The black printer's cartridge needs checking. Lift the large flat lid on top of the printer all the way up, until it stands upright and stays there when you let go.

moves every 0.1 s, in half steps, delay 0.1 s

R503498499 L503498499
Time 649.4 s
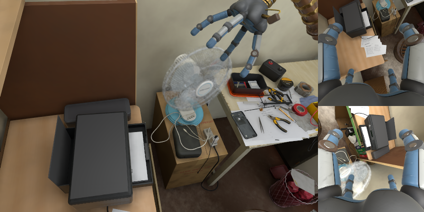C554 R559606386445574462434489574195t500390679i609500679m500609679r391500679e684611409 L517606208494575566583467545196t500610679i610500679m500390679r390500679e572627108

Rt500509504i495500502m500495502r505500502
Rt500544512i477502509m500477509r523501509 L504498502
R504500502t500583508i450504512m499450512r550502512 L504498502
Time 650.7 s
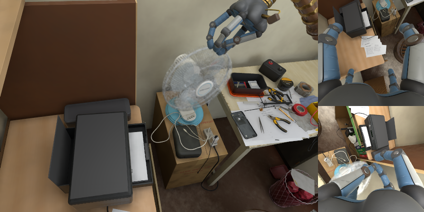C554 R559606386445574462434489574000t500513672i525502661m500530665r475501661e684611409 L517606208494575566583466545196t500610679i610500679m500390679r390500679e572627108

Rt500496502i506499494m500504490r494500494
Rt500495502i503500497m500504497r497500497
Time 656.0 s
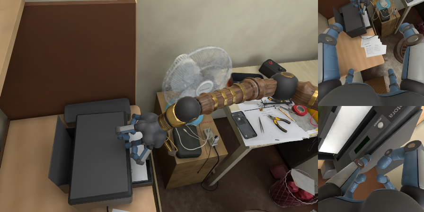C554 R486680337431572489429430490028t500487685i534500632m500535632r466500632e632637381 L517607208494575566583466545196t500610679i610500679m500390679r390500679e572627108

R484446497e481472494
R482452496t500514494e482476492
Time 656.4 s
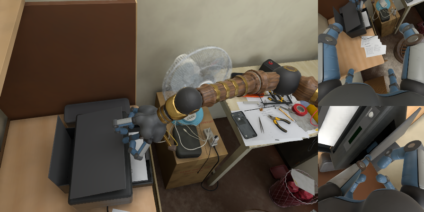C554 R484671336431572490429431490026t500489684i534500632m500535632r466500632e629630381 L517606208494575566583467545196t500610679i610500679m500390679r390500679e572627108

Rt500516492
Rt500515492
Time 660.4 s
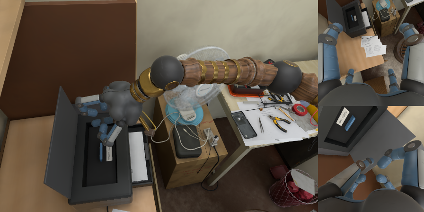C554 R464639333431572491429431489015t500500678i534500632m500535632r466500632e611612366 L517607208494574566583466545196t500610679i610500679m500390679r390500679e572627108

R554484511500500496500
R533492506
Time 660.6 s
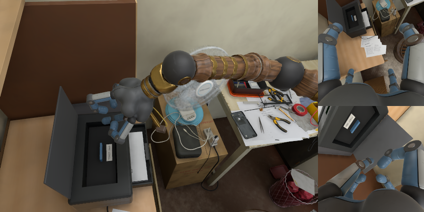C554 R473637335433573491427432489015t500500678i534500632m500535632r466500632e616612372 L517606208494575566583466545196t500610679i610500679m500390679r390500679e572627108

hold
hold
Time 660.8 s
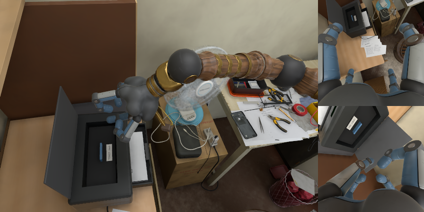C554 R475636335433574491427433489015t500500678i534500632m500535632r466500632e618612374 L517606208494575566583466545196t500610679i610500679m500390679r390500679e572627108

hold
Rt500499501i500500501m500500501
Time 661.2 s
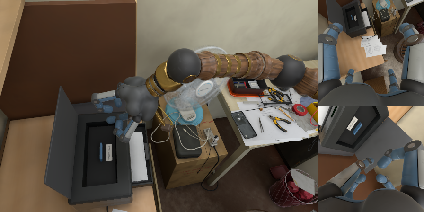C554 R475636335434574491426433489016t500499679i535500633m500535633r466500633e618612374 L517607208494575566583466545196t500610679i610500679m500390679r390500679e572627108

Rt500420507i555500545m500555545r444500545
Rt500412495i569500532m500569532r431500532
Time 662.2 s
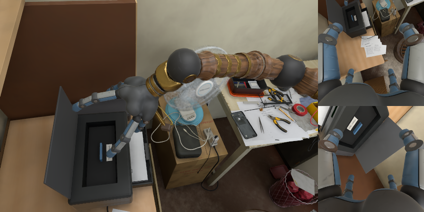C554 R475636335434574491426433489195t500390679i610500679m500609679r390500679e618612374 L517606208494575566583466545196t500610679i610500679m500390679r390500679e572627108

hold
hold
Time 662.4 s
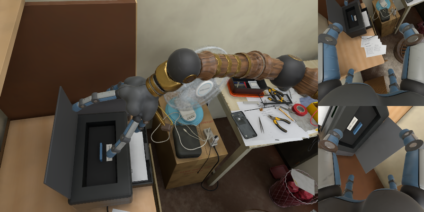C554 R475636335434574491426433489195t500390679i610500679m500609679r390500679e618612374 L517606208494575566583466545196t500610679i610500679m500390679r390500679e572627108

hold
hold
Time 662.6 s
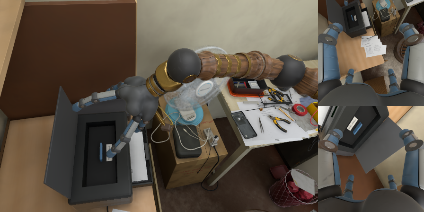C554 R475636335434574491426433489195t500390679i610500679m500609679r390500679e618612374 L517606208494575566583466545196t500610679i610500679m500390679r390500679e572627108

hold
hold
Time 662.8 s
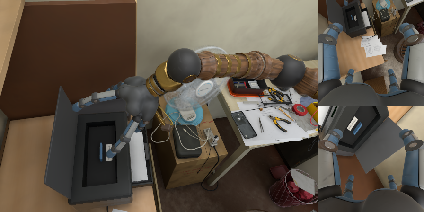C554 R475636335434574491426433489195t500390679i610500679m500609679r390500679e618612374 L517606208494575566583466545196t500610679i610500679m500390679r390500679e572627108

done
